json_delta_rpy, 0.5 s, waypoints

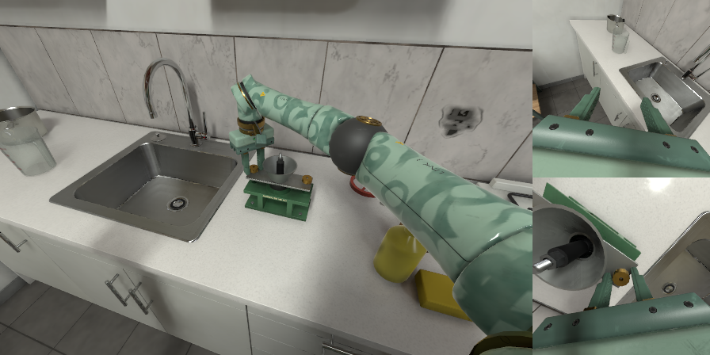R 643 -263 1004, 0 -1 -100, -6 100 -1, 33. L 546 287 1170, 86 7 -50, 9 -100 1, 72. Base. Head -28 38. Camera 138 -40 1399, 70 -36 -62, -46 -89 0

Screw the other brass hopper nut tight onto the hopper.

{"right": {"position": {"x": 1.8, "y": 1.4, "z": 23.6}, "rotation": {"roll": -0.3, "pitch": -0.2, "yaw": 30.0}}, "left": {"position": {"x": -0.4, "y": -0.1, "z": 0.3}, "grip": 0.64}, "base": {"forward": -0.2, "left": -0.4, "turn_left": 0.0}}
